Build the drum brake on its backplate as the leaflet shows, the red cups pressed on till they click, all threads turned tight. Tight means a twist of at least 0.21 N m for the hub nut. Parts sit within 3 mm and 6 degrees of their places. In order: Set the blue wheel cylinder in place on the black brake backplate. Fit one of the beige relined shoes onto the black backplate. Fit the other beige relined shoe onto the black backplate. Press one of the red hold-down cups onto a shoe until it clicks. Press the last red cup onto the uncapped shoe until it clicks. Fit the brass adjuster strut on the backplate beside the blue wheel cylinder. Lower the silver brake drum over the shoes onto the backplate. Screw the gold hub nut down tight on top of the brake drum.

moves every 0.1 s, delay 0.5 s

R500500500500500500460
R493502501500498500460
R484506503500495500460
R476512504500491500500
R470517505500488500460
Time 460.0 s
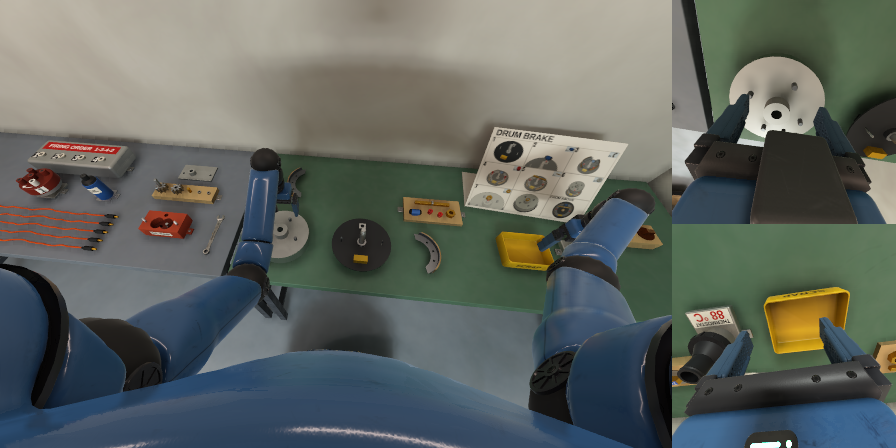C558 R674679340500600500400500506094e613612290 L453679374500600500600500494094e449638296

R473517505500490500469
R482512504500494500500
R490507502
hold
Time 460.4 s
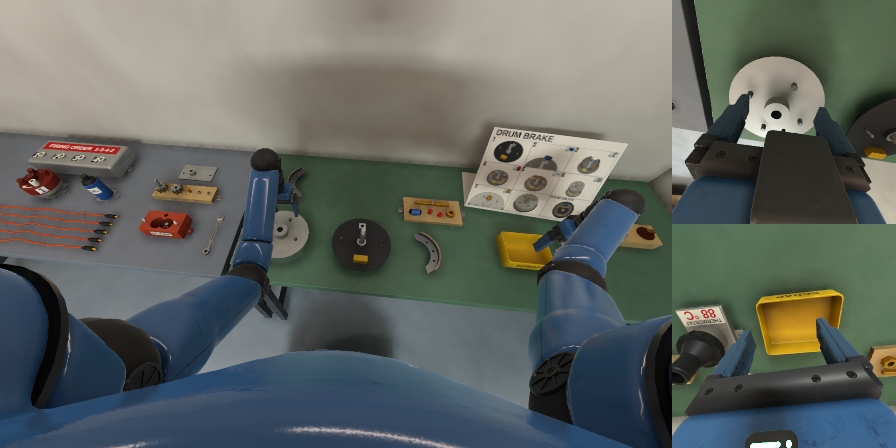C558 R670681341500600500400500500079e610615289 L453679374500600500600500494094e449638297

hold
hold
hold
R500496500 L500497500
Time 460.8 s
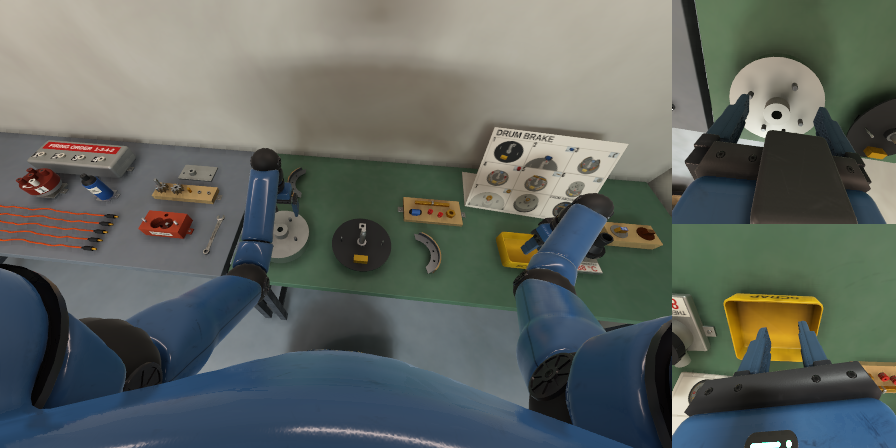C558 R660687343500600500401500488040e603623288 L453679374500600500600500494094e450638296

R500490500e500491500 L500490500e500491500
R500482500e500482500 L500481499e500482500
R500476499e500478500 L500476499e500478500
R499475499e500479500 L499476499e500479500
